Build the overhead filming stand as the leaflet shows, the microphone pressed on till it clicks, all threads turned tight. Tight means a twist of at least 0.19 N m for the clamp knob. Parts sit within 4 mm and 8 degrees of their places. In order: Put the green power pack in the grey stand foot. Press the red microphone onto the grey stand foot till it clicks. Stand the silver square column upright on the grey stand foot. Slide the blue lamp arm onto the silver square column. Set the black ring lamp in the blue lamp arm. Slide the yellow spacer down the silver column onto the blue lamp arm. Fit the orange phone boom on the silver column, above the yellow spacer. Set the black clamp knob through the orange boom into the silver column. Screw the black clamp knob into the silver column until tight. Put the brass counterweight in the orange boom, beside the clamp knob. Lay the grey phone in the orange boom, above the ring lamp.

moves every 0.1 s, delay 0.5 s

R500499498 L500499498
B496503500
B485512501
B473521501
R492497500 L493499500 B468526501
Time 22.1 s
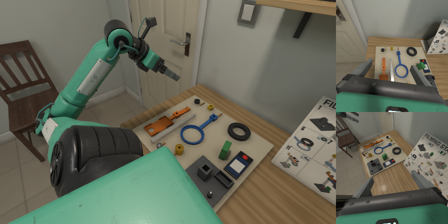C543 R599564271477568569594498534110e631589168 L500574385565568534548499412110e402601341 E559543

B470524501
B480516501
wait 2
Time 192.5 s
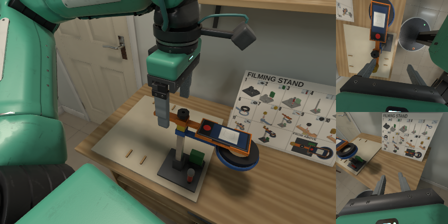C542 R614584270485563576598500519036e633552136 L503555312500600501456501410090e421517352 E534542

done
